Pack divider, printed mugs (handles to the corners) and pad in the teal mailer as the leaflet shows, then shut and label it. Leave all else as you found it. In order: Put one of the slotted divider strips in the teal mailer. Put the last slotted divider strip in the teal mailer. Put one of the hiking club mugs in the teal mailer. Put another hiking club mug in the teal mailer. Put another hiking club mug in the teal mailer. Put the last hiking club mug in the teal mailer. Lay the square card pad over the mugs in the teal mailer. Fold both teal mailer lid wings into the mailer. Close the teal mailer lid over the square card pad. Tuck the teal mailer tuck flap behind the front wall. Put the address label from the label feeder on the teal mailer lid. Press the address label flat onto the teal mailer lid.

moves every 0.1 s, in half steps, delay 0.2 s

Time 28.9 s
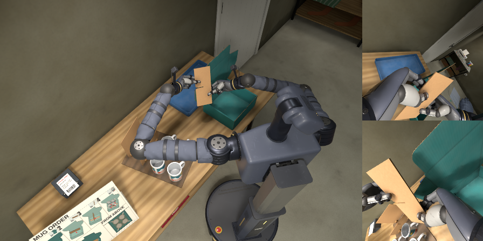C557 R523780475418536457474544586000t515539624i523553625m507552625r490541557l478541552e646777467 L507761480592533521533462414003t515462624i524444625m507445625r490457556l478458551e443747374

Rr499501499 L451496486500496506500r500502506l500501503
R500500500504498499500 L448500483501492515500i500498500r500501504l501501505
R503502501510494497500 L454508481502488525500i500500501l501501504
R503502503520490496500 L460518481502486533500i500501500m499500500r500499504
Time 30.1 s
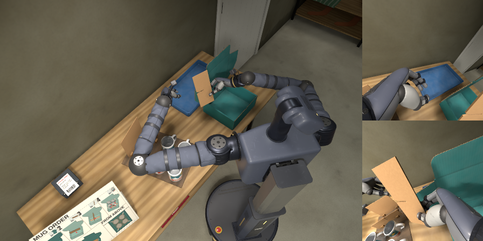C557 R524782476432559456454513588000t515539624i524553625m507551625r490543556l478542551e647771469 L478776469556573540567488427016t515469624i524438625m506437625r490459566l478461560e444745355

R506502504530478495500 L435562462493482532500
R506502504530478495500i499495498m499490494 L431562457492482532500e507498470
R508502504530478495500 L430562453491484530500e509498470
R508504506530478495500 L429558450490484528500e509496470
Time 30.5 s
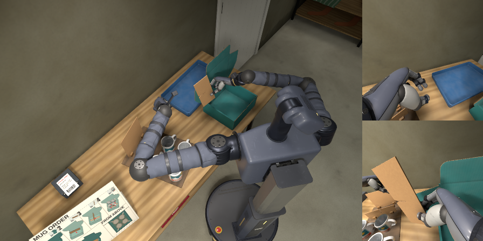C557 R526782477442571460440495580000t515539624i524553625m507551625r490543556l478542551e648766470 L463790462532585542577503436016t515469624i524438625m506437625r490459566l478461560e446743348

R509504508528476495500 L429554443490484526500
R511506509528476495500 L431548438490484526500
R514506512528476495500 L435546431489484525500
R517508513528476495500 L440542425488486521500
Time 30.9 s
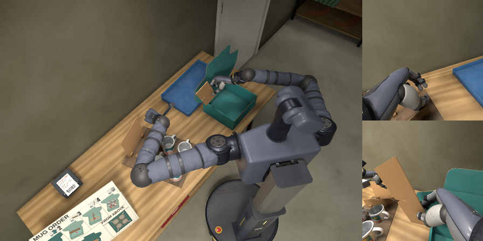C557 R528784478451581468427482566000t516539624i524554625m508551625r490543556l478542551e649763470 L447803450509592538582515445016t515469624i524438625m506437625r490459566l478461560e448742342

R518508515530476495500 L444538419487486519500
R520510517530476495500 L449536414487486517500
R521510520528476495500 L456534409487486517500
R525512524528474495500 L466534408488484514500e522490463
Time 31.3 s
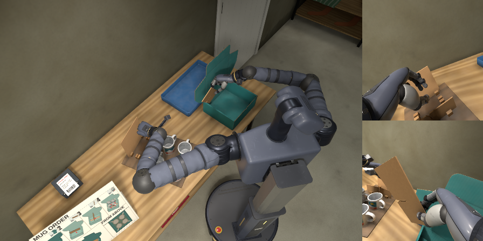C557 R532786482459589478416473547000t516539624i524554625m508551625r490543556l478542551e651761470 L433812433491595530585524452016t515469624i524438625m506437625r490459566l478461560e451739334

R530514526527474493500 L476536413487484513500e518496471
R532516527527474493500 L486540431488486508500
R533516529528474495500 L493548454489488506500
R536516533526474496500 L497548478492490502500
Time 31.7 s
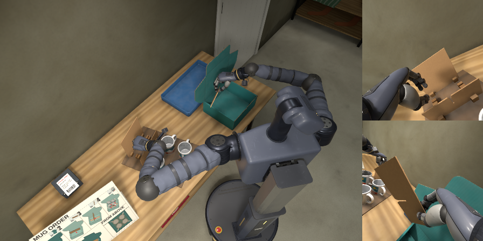C557 R537788486466593488409470527000t516539624i524554625m508551625r490543556l478542551e653760470 L426818416479596521587528458016t515469624i524438625m506437625r490459566l478461560e456737327

R540518538525474494500 L498538494
R542520539525472494500 L500524500
R547520540526472496500t500516494i499496499m497489494 L502510499
R551520540526472496500e517506494
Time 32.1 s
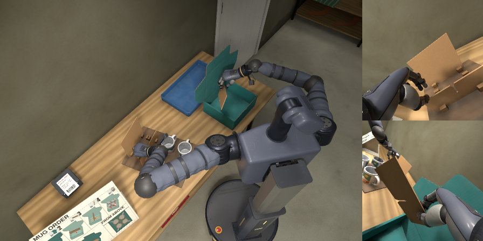C557 R546793495471596502404471500000t516539624i524554625m508551625r490543556l478542551e656763469 L425828410476596514589528463016t515469624i524438625m506437625r490459566l478461560e454738330

R554520543525472494500
R555520547525472494500t500516494i499494498m501492496
R560524548523472494500
R563524551523470494500
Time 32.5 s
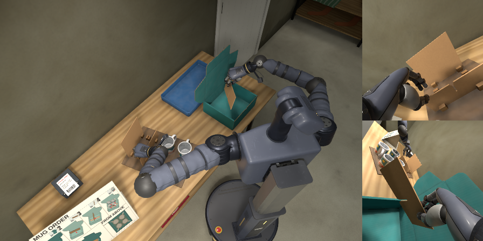C557 R557797504473595514406477475000t515539624i524555626m503550624r490543556l478542551e659764468 L425829409476596514589528463016t515469624i524438625m506437625r490459566l478461560e453739331

R567524550523470494500
R569522551522468495500
R572524552520468496500e502496499
R573524550520468498500e501494502
